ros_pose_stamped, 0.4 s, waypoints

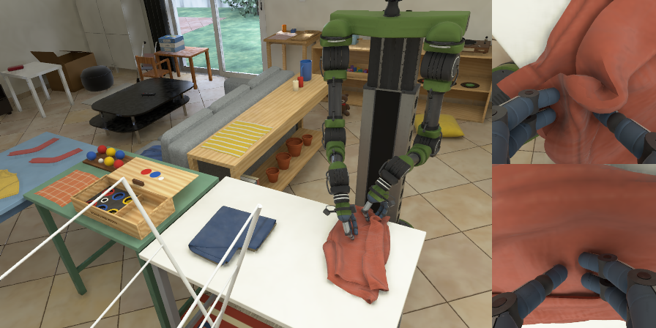R 618 75 804, 0 34 -94, -98 -20 -7, 11, tips 0 -15 145, 12 13 147, -12 14 146. L 473 117 802, 8 -6 -99, 80 -59 10, 34, tips 0 28 145, 12 -22 145, -12 -25 146. Base. Camera 1736 402 1852, -69 -50 -52, -54 84 -9
right_pose: {position: {x: 0.6179, y: 0.0751, z: 0.8044}, orientation: {x: -0.766, y: 0.619, z: 0.110, w: 0.134}}
right_gripper: {position: 0.0115}
right_thumb: {thumb_x: 0.0000, thumb_y: -0.0151, thumb_z: 0.1454}
right_index: {index_x: 0.0115, index_y: 0.0130, index_z: 0.1465}
right_middle: {middle_x: -0.0115, middle_y: 0.0139, middle_z: 0.1464}
left_pose: {position: {x: 0.4733, y: 0.1166, z: 0.8015}, orientation: {x: 0.892, y: 0.448, z: 0.023, w: 0.045}}
left_gripper: {position: 0.0341}
left_thumb: {thumb_x: 0.0000, thumb_y: 0.0275, thumb_z: 0.1452}
left_index: {index_x: 0.0115, index_y: -0.0223, index_z: 0.1453}
left_middle: {middle_x: -0.0115, middle_y: -0.0251, middle_z: 0.1460}
base: {forward: 0.0000, left: 0.0000, turn_left: 0.000}

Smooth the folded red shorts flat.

right_pose: {position: {x: 0.6185, y: 0.0749, z: 0.8031}, orientation: {x: -0.766, y: 0.619, z: 0.109, w: 0.135}}
right_gripper: {position: 0.0108}
right_thumb: {thumb_x: 0.0000, thumb_y: -0.0151, thumb_z: 0.1459}
right_index: {index_x: 0.0115, index_y: 0.0119, index_z: 0.1463}
right_middle: {middle_x: -0.0115, middle_y: 0.0142, middle_z: 0.1465}
left_pose: {position: {x: 0.4607, y: 0.1251, z: 0.8011}, orientation: {x: 0.892, y: 0.449, z: 0.021, w: 0.044}}
left_gripper: {position: 0.0581}
left_thumb: {thumb_x: 0.0000, thumb_y: 0.0345, thumb_z: 0.1451}
left_index: {index_x: 0.0115, index_y: -0.0381, index_z: 0.1464}
left_middle: {middle_x: -0.0115, middle_y: -0.0348, middle_z: 0.1465}
base: {forward: -0.0001, left: 0.0001, turn_left: 0.000}
